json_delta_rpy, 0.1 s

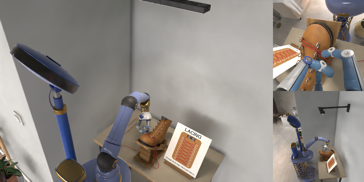R 469 25 1025, -50 -46 -74, 6 83 -56, 24, tips 0 27 98, 15 8 132, -15 8 132. Base. Camera -470 -597 2174, 65 50 -57, 62 -78 2

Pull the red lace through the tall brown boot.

{"arm": {"position": {"x": 0.3, "y": -0.3, "z": -0.4}}}
